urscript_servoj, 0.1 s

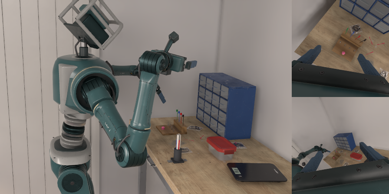R joints 24 56 52 117 -62 88 2, 320 -362 1401, 67 74 -7, 73 -67 -15, 110. L joints 56 70 -55 125 -131 86 69, 471 339 1072, 54 20 -82, 34 -94 -1, 110. Torso joints 486. Base. Camera -115 -1514 1576, 26 93 -25, 96 -26 3
servoj([0.4259, 0.9781, 0.9044, 2.0499, -1.0888, 1.5420, 0.0343]) # right
rq_move(0) # right
servoj([0.9706, 1.2240, -0.9583, 2.1827, -2.2840, 1.5091, 1.2027]) # left
rq_move(0) # left
set_torso([0.486])
set_base([0.000, 0.000, 0.0000])

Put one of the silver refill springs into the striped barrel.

servoj([0.9615, 1.2172, -0.9642, 2.1691, -2.2966, 1.4958, 1.2005]) # left
